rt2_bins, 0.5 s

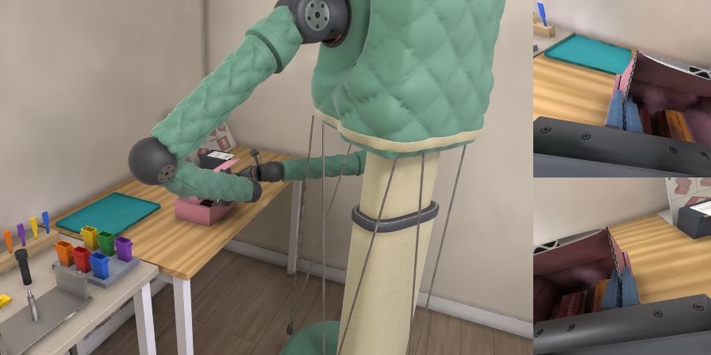R 538 245 115, 79 53 -31, 55 -83 -3, 4. L 417 416 116, 76 57 -31, 60 -80 3, 2. Base. Camera -906 921 798, 79 -47 -39, -50 -87 3

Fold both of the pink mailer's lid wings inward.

0 113 118 133 125 127 130 218 128 128 128 128 128 128 255 128 128 128
